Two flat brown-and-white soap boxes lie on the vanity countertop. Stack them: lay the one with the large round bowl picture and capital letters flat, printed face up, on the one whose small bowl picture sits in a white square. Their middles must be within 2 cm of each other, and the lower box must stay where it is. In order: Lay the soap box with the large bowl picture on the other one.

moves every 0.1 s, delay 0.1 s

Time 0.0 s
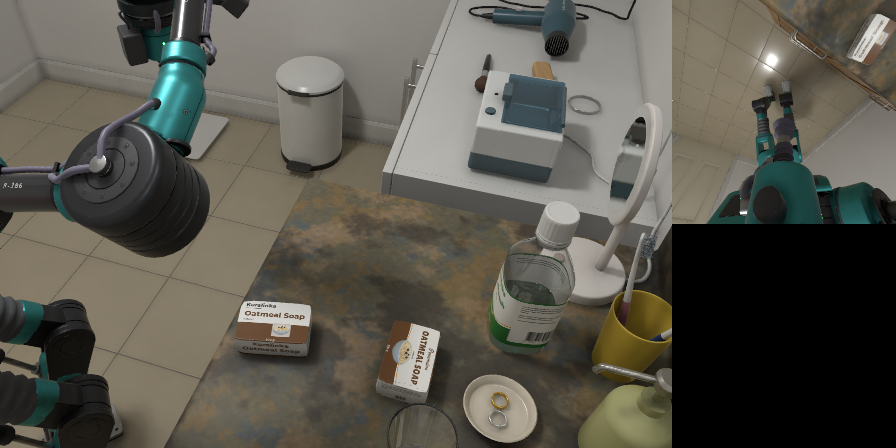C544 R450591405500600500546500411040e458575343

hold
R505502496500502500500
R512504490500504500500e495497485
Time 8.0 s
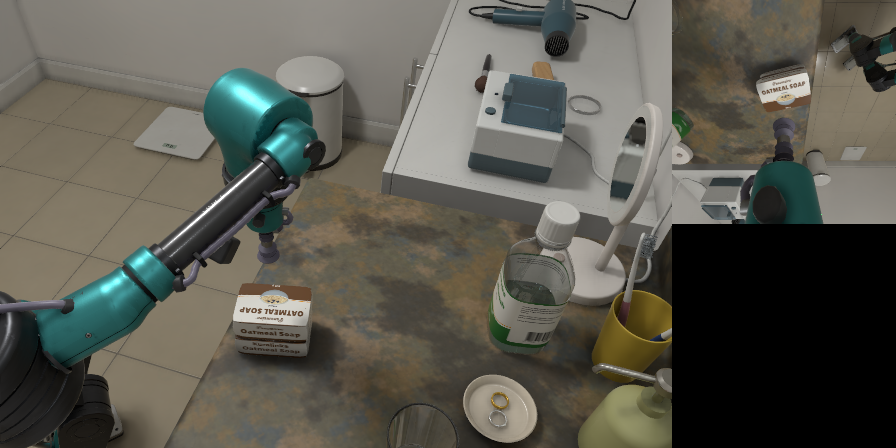C544 R481612360500600500400500507040e439586307

hold
hold
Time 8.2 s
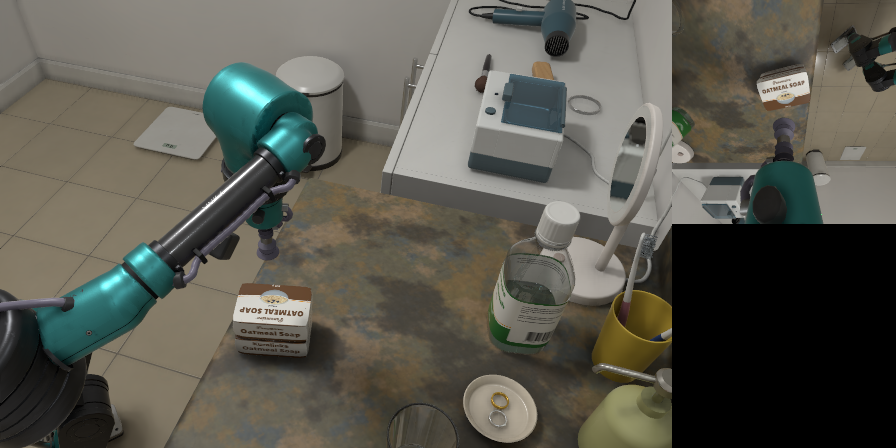C544 R481612360500600500400500507040e439586307

Re500498499
hold
R500500500
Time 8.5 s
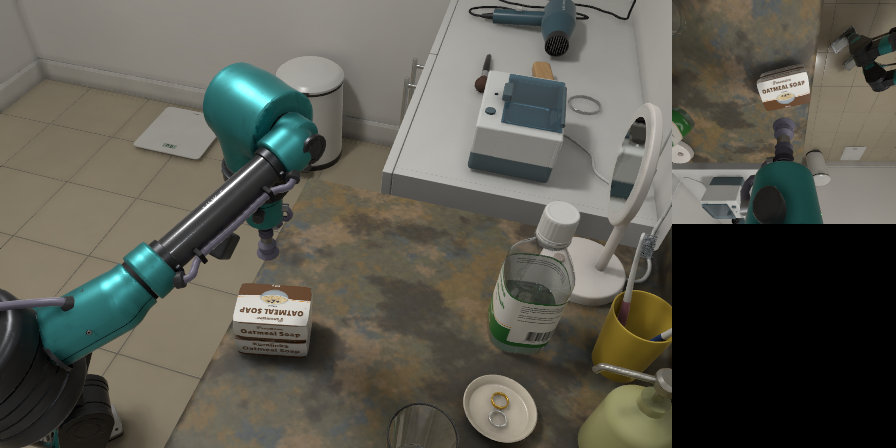C544 R481612360500600500400500507040e439585307

hold
hold
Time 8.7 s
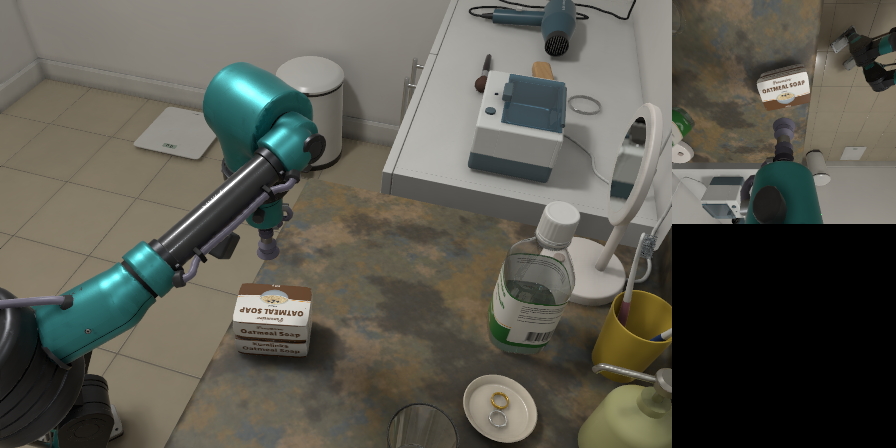C544 R481612360500600500400500507040e439585307

hold
hold
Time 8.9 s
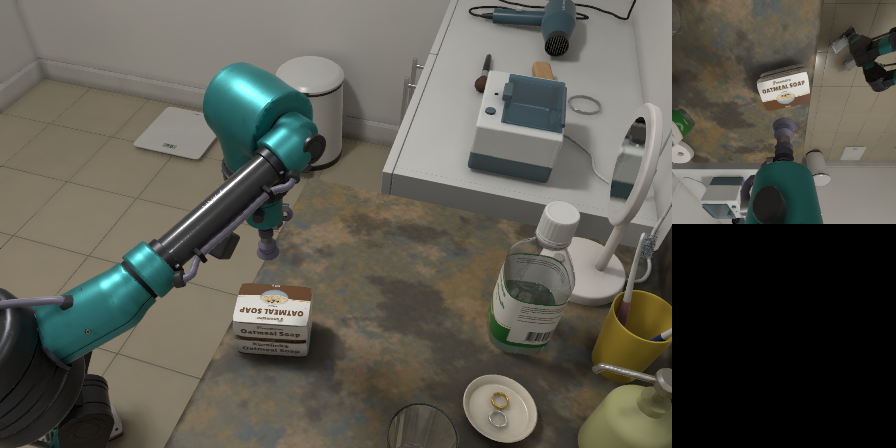C544 R481612360500600500400500507040e439585307

hold
hold
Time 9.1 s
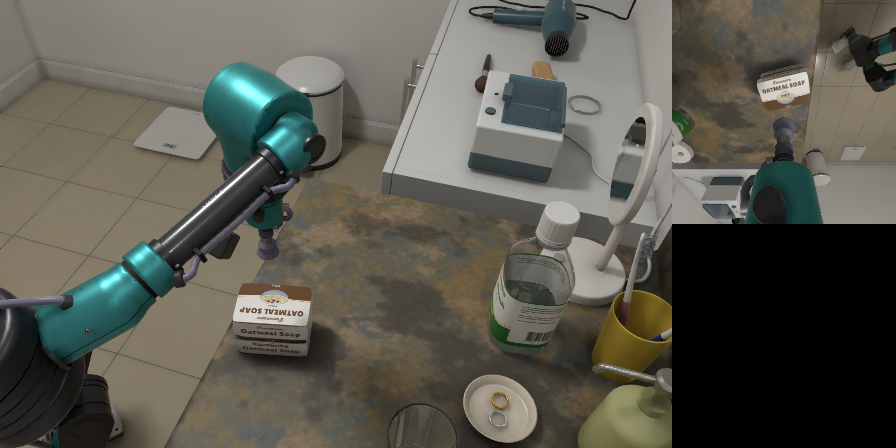C544 R481612360500600500400500507040e439585307

hold
hold
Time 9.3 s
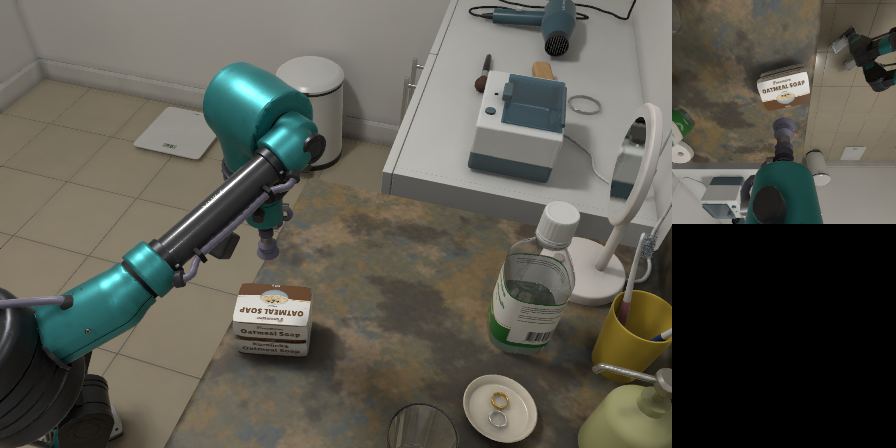C544 R481612360500600500400500507040e439585307

done
